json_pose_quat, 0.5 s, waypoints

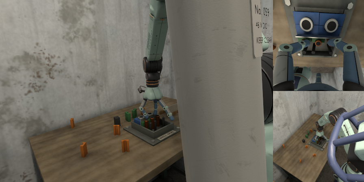R 436 -209 82, 2 -1 -100, -45 -89 0, 105, tips 0 -34 146, 31 19 147, -96 56 128. Base. Camera -123 319 397, 77 -59 -24, -62 -78 -6
{"arm": {"position": [0.436, -0.209, 0.082], "rotation": [0.001, 0.973, -0.232, 0.009], "gripper": 0.105, "thumb": [0.000, -0.034, 0.146], "index": [0.031, 0.019, 0.147], "middle": [-0.096, 0.056, 0.128]}, "base": [0.000, 0.000, 0.000]}

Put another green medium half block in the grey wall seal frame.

{"arm": {"position": [0.455, -0.206, 0.106], "rotation": [0.004, 1.000, 0.028, 0.009], "thumb": [0.000, -0.035, 0.147], "index": [0.031, 0.018, 0.147], "middle": [-0.097, 0.056, 0.126]}}
